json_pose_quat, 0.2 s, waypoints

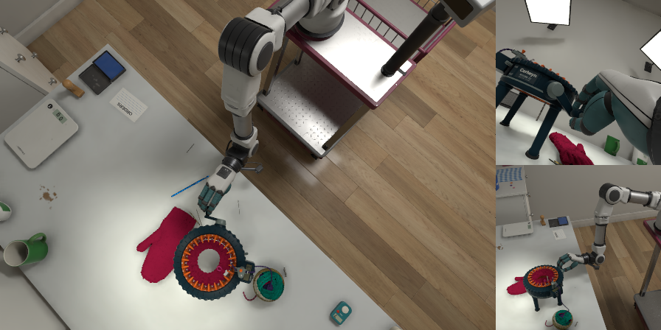R 988 102 102, 86 26 -43, 44 1 90, 15, tips 15 33 124, 21 63 125, 4 63 125, -12 59 122. Camera 937 216 1047, -13 -13 -98, -70 71 0
{"arm": {"position": [0.988, 0.102, 0.102], "rotation": [0.292, 0.542, 0.649, 0.446], "gripper": 0.015, "thumb": [0.015, 0.033, 0.124], "index": [0.021, 0.063, 0.125], "middle": [0.004, 0.063, 0.125], "ring": [-0.012, 0.059, 0.122]}}

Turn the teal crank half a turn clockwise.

{"arm": {"position": [0.985, 0.106, 0.093], "rotation": [0.212, 0.586, 0.621, 0.475], "gripper": 0.000, "thumb": [0.016, 0.047, 0.120], "index": [0.020, 0.054, 0.123], "middle": [0.004, 0.059, 0.124], "ring": [-0.012, 0.058, 0.122]}}
